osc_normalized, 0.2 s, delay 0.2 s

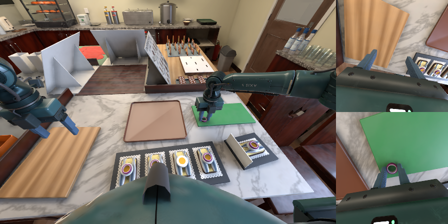R 496 -214 25, 0 0 -100, 2 -100 0, 29. L 358 330 149, 1 -1 -100, 7 -100 1, 80. Base. Camera 111 -5 467, 70 -5 -71, -7 -100 0

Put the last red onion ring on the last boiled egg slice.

[-0.136, 0.096, 0.132, 0.000, 0.000, 0.000, 0.52, 0.000, 0.000, 0.000, 0.000, 0.000, 0.000, -0.46, 0.000, 0.000, 0.000]
